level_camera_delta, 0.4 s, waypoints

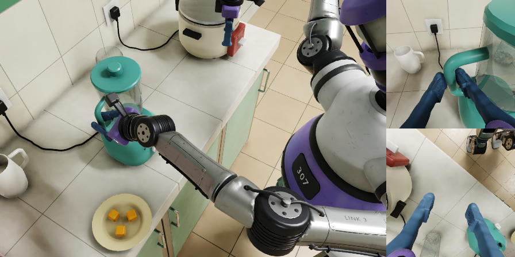R 112 676 869, 0 100 0, -14 0 -99, 56. L -241 703 540, -76 46 47, 44 -18 88, 15. Camera 948, 0 80 59, 100 0 0

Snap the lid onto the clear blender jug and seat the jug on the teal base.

R500500500 L501504500501500500485
